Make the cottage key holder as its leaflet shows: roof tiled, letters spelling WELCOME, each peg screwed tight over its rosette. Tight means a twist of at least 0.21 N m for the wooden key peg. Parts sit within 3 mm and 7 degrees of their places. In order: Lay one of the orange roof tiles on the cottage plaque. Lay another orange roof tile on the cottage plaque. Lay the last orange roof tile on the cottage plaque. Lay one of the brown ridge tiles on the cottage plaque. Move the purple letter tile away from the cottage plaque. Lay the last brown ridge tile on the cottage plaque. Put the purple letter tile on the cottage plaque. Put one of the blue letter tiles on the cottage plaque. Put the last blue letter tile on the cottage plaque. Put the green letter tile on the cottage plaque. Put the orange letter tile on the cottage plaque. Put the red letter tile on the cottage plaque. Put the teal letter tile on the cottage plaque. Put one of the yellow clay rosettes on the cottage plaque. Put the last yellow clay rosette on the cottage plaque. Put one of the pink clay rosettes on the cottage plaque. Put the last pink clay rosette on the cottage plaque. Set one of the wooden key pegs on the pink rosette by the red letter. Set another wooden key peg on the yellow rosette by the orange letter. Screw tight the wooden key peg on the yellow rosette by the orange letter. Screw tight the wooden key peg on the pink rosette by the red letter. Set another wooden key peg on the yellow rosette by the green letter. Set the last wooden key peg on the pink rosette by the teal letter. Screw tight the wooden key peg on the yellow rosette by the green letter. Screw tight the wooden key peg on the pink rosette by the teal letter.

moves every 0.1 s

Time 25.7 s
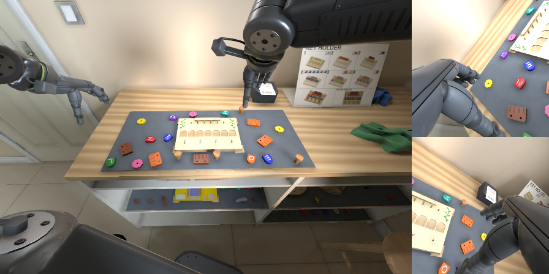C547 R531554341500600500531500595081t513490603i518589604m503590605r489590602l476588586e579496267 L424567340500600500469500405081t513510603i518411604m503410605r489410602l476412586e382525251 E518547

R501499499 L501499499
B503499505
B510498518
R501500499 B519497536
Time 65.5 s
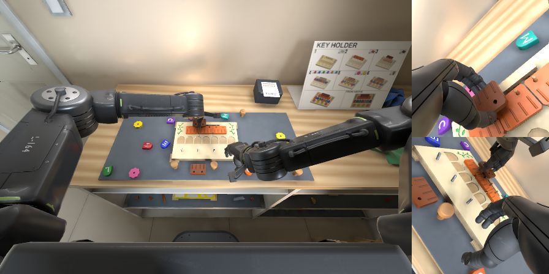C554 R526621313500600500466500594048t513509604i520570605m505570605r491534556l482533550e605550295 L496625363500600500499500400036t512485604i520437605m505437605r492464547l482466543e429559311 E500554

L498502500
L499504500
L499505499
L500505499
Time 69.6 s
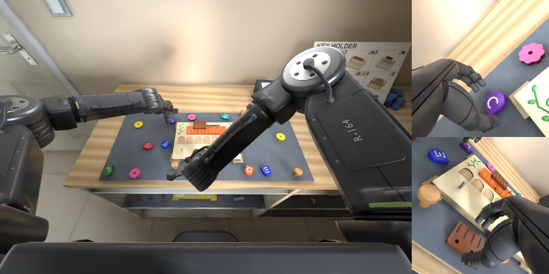C554 R496629313500600500501500600048t513509604i520570605m505570605r491534556l482533550e553543313 L462629374500600500494500400047t513491604i520431606m505431605r492466555l482467550e409558302 E500554

R501507499 L502507499t500498500i500502500m500502500
R501514498 L502514500t500494500i500503500m500503500
R501517498 L502517500500501500500t500498500i500501500m500501500
R501514498 L502514499
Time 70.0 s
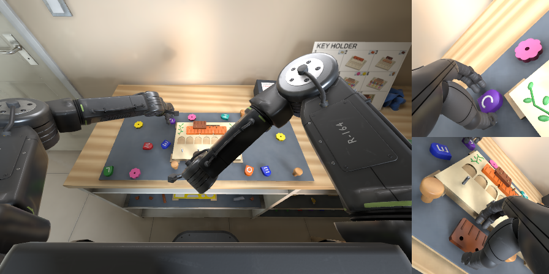C554 R496633313500600500501500600048t513509604i520570605m505569605r491534556l482533550e553545314 L462633374500600500494500400042t513487604i520433606m505433605r492466555l482467550e410560302 E500554

L501508499
hold
hold
hold
R501503500m500501501
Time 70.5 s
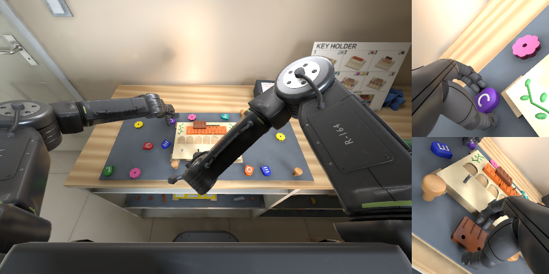C554 R496634313500600501501499600048t513509604i520570605m505569605r491534556l482533550e552547314 L462635375500600500493500400043t513488604i520433606m505432605r492466555l482467550e411561302 E500554

hold
R500503499t500506500i500495500m500496501 Lt500495500i500506500m500506500
R500503498t500511500i500489500m500490500 L499500500t500489500i500512500m500512500
R500503497t500504500i500499500m500498500 Lt500489500i500512500m500512500
Rt500508499i499497499m500494499r500500498l500500499 Lt500490500i500506500m500506500
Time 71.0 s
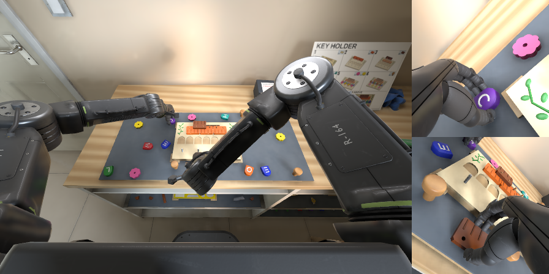C554 R496634313500600501501499600037t513515605i520564606m505564605r491534556l482533550e552547314 L462635375500600500493500400029t513482605i520441606m505441606r492466555l482467550e410561302 E500554

Rm500498499l501500498 Lt500497499i499503499m500502499
Rt501510498i500496499m500496499r500500497 Lt501488497i499506498m500505497r500500499l500500499
R501497499t501510498i500495499m500495499l501500498 L500497499t502480494i498511497m499510496r500500497l501500498
R501490499t501512498m500494499r500500498l500500498 L500491499t502478493i499511497m499510496
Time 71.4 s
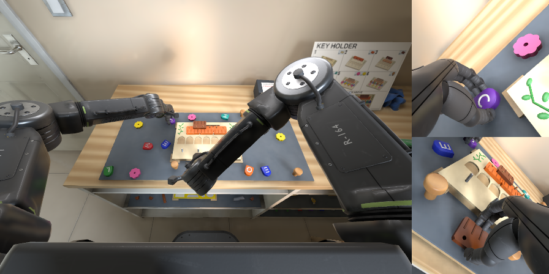C554 R496635312500600500501500600037t513515604i520565605m505565605r492533553l483533548e552547314 L462635375500600500493500400025t513480605i520443605m505443605r492466554l482467549e410561302 E500554

R500480499t501513498i499494500m500493499r500501498e500477499 L500484499t502477493i499513497m499512496l501500498
R500469499t501514498i499493500m500493499l500501498e495461496 L501476498r500500498l501500498
R502466505t501512498i499493500m500493499r500501498e501459495 L497475494501495500500i498513496r500500498
R506469517t500509498i500493499m500493499e513465495 L489480487500487500500m500511496r500500498l500500498
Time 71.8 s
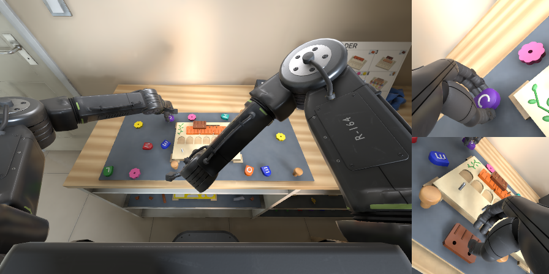C554 R496627312500600500501500600017t514528602i519558605m505558604r492534551l482534546e551538313 L461629374500600500494500400025t513480605i520443606m505443605r492466551l483467547e409558301 E500554

R512479534t499492502i501500500m500501501r500499505l500499504e527480497 L482489481500479500500
R511488532i501502501m500503502e524491498 L484495484500482500500r500500498l500500498
R508495521
hold
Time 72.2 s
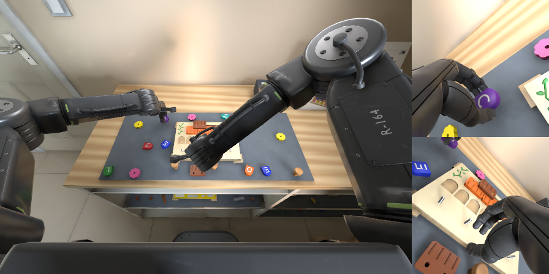C554 R499621322500600500501500600023t513522604i520558605m505558605r492533555l482533549e558532312 L456626370500600501513500401025t513481605i520443605m505443605r492466549l483467544e405557299 E500554

Lr499499499l500499499
hold
R500500496t500496500i500503500m500503500 L500499498500499500500
R497503487t500491500i500509500m500509500 L497498495500496500500r500499499l500499499
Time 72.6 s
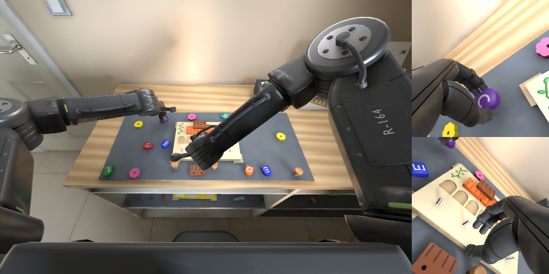C554 R499621322500600500501500600026t513520604i520559606m505559605r492533556l482533550e559532312 L456626369500600500514500401025t513481605i520443605m505443605r491465548l482466544e405557299 E500554

R494507477t500489500i500511500m500511500 L494502493500493500500
R491510470 L492514490500491500500
R491512471 L492525490500491500500
R494516480e484515502 L495525493
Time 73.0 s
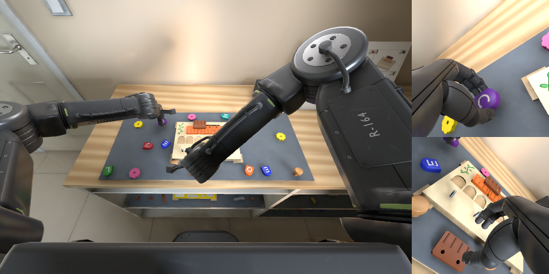C554 R497624314500600500501500600047t513510604i520569606m505569605r492533556l482533550e554536313 L454629367500600500522500403025t513481605i520443605m505443605r492465547l482466543e404559298 E500554

R497519489e489514502 L498518496
L500509498500499501500
R501508498 L501504499
hold
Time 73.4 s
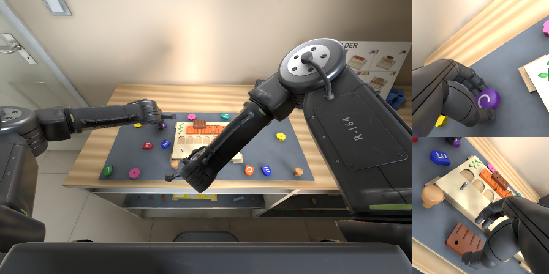C554 R496628312500600500501500600048t513509604i520569606m505570605r492533556l482533550e551539313 L453634366500600500525500403025t513481605i520443605m505443605r492465547l482466543e405561298 E500554

hold
hold
R501507498500499500500
R502514497
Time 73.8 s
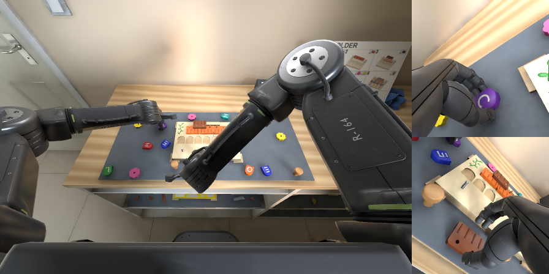C554 R496630312500600500500500600048t513509604i520569606m505570605r492533556l482533550e551540313 L453634366500600500525500403025t513481605i520443605m505443605r492465547l482466543e405562298 E500554

R502517497
R502515497
hold
R501504499
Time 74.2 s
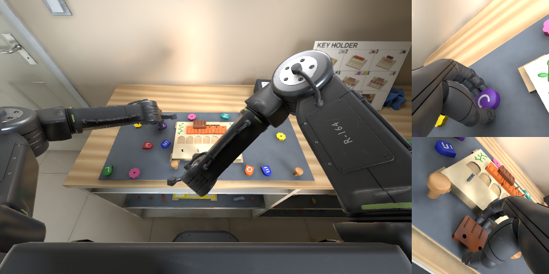C554 R496634311500600500500500600048t513509604i520569606m505570605r492533556l482533550e550544313 L453634366500600500525500403025t513481605i520443605m505443605r492465547l482466543e405562298 E500554

hold
Lt501477493i499512497m500510497r500499499l500499500
hold
hold
